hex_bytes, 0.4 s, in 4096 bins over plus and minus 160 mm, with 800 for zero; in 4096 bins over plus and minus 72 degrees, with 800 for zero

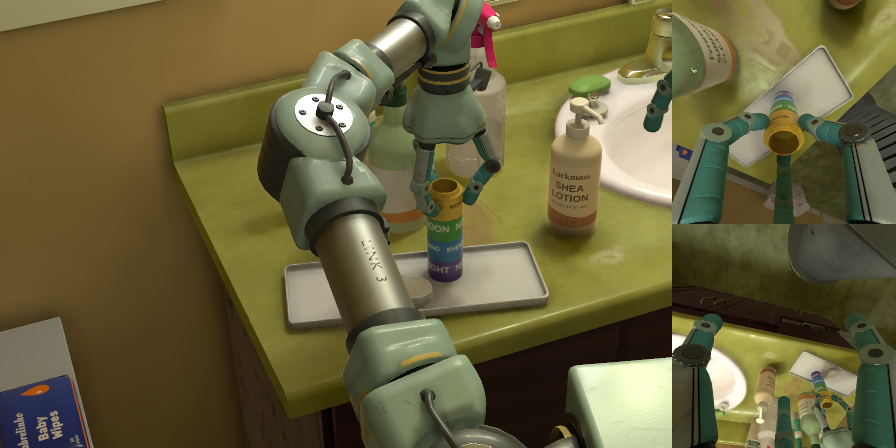R 347 597 982, 0 100 0, -100 0 -6, 142, tips 0 -82 147, 71 41 147, -71 41 147. L 87 732 1136, 0 100 0, 100 0 -8, 40, tips 0 28 146, 24 -14 147, -25 -15 146. Base. Camera 853, -3 56 83, 100 6 0

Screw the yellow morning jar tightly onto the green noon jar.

8008008008008008000008008008008008008008008008008027FF80A8007FF814D9A80068072163690E6A29CE9126B4800800800
